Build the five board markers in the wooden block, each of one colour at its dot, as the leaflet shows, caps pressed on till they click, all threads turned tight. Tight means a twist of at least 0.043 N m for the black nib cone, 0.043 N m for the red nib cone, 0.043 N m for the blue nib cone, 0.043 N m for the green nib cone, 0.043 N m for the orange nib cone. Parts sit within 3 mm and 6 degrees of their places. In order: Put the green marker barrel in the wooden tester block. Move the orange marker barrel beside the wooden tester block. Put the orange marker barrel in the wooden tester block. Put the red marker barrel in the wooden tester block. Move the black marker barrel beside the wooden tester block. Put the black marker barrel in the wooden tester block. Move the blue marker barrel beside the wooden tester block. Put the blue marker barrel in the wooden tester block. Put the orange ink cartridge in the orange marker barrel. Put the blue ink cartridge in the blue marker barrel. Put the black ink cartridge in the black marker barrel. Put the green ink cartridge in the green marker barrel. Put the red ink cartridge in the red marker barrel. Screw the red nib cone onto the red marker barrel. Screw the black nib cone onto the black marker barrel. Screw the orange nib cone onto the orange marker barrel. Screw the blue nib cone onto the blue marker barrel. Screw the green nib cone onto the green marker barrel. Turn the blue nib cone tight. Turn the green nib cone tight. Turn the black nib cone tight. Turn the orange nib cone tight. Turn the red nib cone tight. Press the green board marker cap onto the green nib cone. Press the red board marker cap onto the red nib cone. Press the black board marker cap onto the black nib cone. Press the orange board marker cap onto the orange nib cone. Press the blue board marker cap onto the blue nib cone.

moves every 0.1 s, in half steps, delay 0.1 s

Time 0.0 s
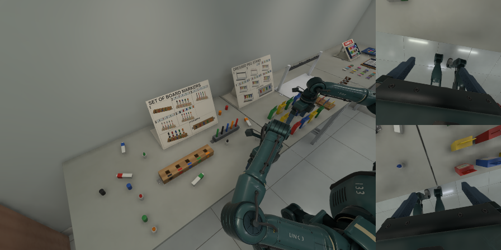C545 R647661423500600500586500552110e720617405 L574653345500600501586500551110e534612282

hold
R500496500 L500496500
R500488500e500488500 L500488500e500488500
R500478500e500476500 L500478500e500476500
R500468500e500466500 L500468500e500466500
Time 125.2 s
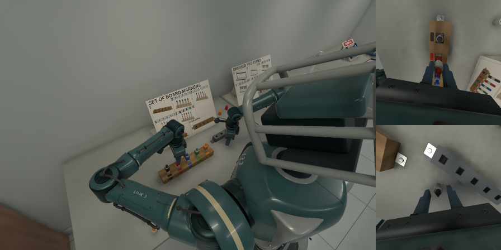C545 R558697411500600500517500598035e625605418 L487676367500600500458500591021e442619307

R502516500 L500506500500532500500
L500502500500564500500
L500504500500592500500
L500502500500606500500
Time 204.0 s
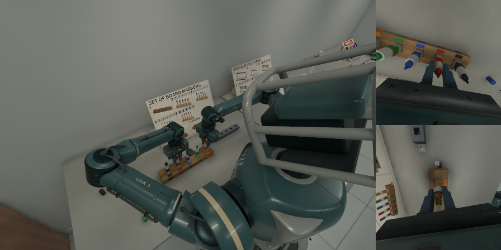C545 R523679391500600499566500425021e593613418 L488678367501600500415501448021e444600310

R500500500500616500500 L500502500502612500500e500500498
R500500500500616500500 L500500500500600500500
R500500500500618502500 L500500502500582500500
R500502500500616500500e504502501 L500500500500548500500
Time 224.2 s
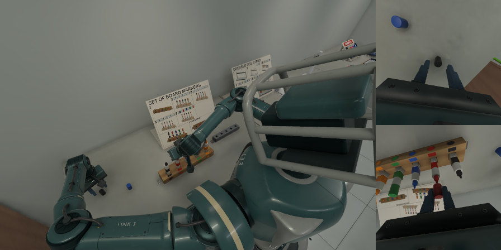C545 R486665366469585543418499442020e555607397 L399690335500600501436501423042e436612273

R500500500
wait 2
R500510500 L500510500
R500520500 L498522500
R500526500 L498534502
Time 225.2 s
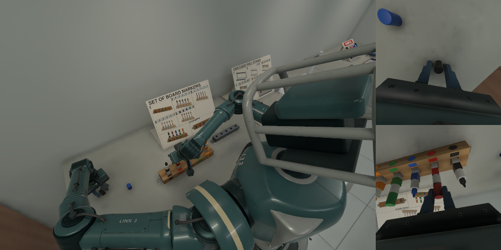C545 R486672366469585543418499442020e554610397 L399698335501600501436501423028e436615276

R500514500
R500516500
R500514500500500498500
L498502500500502500493
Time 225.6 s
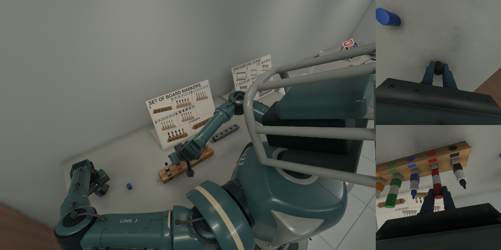C545 R486672366468584543418499442020e554611397 L399699335500600501436501423020e436616276

L498500500500502500504
L498500500500500500500
hold
hold
hold
L500502500
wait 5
L498502502
hold
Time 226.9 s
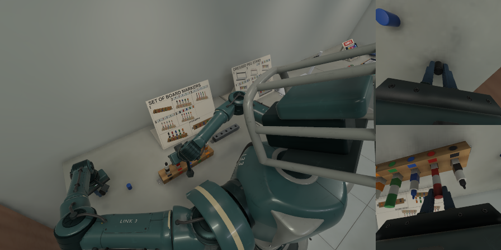C545 R486672366468584544418499442020e554611396 L399699335500600501436501424020e436616276

hold
hold
R500508502498500498522 L500486502
R500502502 L507466503
L529442511500502500500
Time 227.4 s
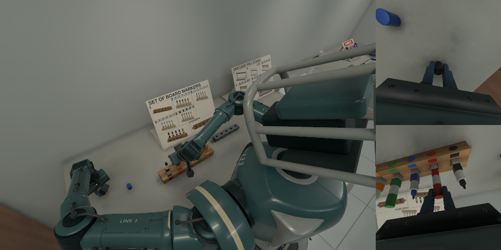C545 R486672366469585543418499442022e554611396 L399698335500600501435501424020e436615276

R500494500 L554426518500506500500
R502480500e498498500 L576422526500510500500e501466475
R503462505e505476505 L589432529500510500500e503468485
R515442526500498500500 L600442533500510498500
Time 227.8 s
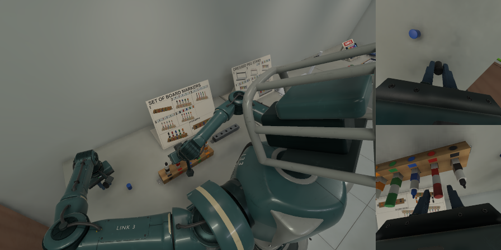C545 R486671366469585543418499442042e554611397 L409684339499600501432501426020e436610270

R530430551500496498500 L605448534498512498500
R546440579497494496500 L605452536500512498500
R559458601497490495500 L609458537500512498500
R564476608496488493500 L607462536500510498500
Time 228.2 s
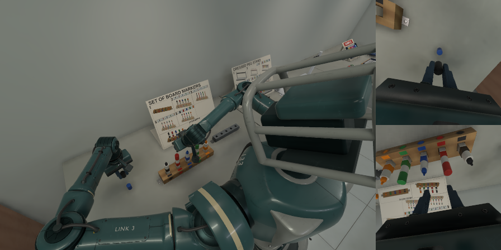C545 R492658376469586541420500440042e564602405 L431672345499600501426500432020e437606270

R565484612495486493500 L611464537500510498500e499478547
R567492611495486493500 L613468537500510498500e501476555
R567498611495486493500 L611474537500512500500e505474564
R567504611496486493500 L607484534500510500500
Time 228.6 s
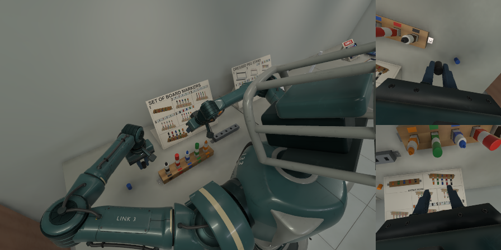C545 R505654399469588535426501432042e589601416 L454664353500600501421500438020e437601279

R564506610496486493500 L594494530500506498500
R567512611495486493500 L563506520500504498500
R567516611495486493500 L531514510
R564520610497486495500e573512496 L509512504
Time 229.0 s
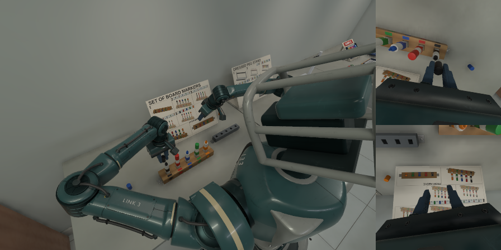C545 R520655423470591529434502425042e611604419 L474663358500600500418500443020e438599292

R564522610497484495500e560512494
R566528609495484495500e547512493
R564534608495486495500 Le500500498
R564542608497486495500e516524499
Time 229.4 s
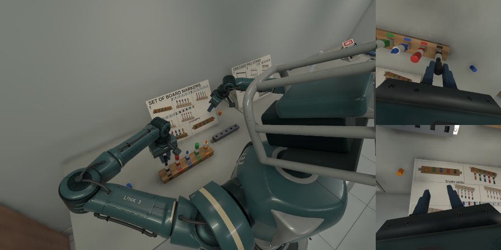C545 R534660446471593522443502418042e624606418 L475664359500600501418500443020e438599293

R561546602497484495500
R562564596495484495500
R553572591495486497500
R543586571498488498500
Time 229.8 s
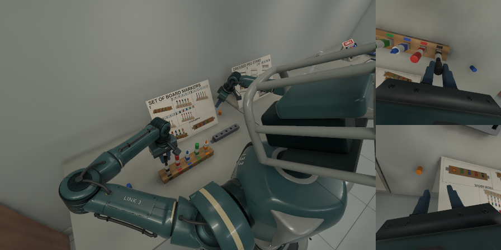C545 R547671469472595516452500412042e625612418 L475664359500600501418500443020e438599293

R530592551500492498500
R518576527
R504550511
R498524502
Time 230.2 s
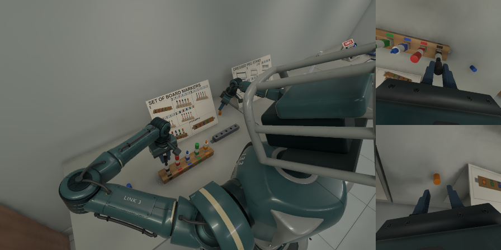C545 R554688480472595512457499410042e619621418 L475664359500600501418500443020e438599293

hold
R500500498500498500500
hold
hold
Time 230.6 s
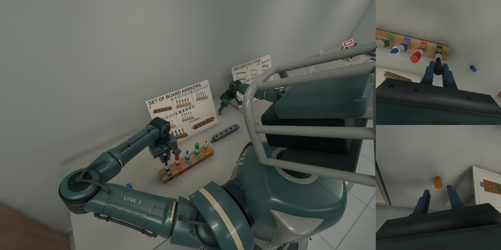C545 R554691480472595512458499409042e618622418 L475664359500600501418500443020e438599293

hold
R498510498 L502510500
R496520499 L502520498
R496534499 L502526498
R498540498502502500472 L500528500
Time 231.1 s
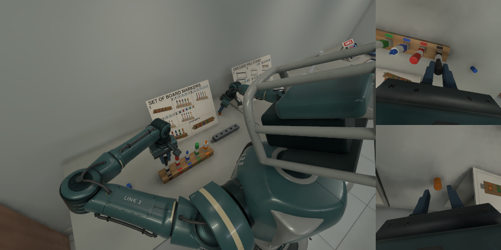C545 R554693480472595512458499409042e618623418 L475666359500600500418500443020e438600294

R500534498 L500528500
R500522500 L500524500
L500518500
L500514498
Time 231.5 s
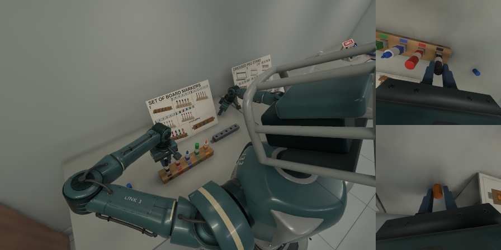C545 R554700480472595513457500410021e616626418 L475671359500600501418501443020e438602294

R500502500 L500514498500500498500
R500502500500500500493
R500502500500500500504 L500514500
hold
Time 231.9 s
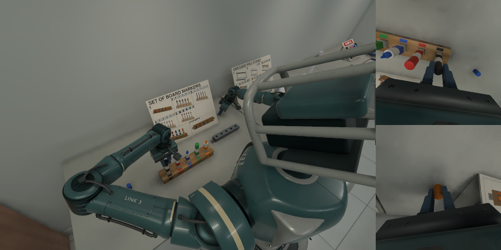C545 R554700480472595514457500410020e616626418 L475672359500600501418501443020e438603294

hold
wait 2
R498484500 L500508498500500500522
R498460498 L500502498
R493422487498504500500
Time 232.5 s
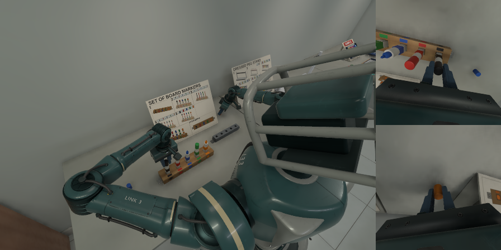C545 R554698480472595513457500410020e617626418 L475672359500600501418501442025e438603294

R490398471498510500500 L500494500
R482392449500514500500 L500482500
R473400428500518500500e536444499 L496468499
R468416409498520498500 L473454489e499480474
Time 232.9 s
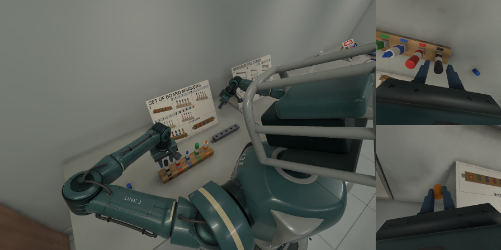C545 R551677472473595516450500413020e624617418 L475670359500600501418501443042e438602294

R465430397498520498500 L445452480e497478454
R461446387498518500500 L417476470
R459460384498518500500 L398510461
R456470382498520500500 L392534458
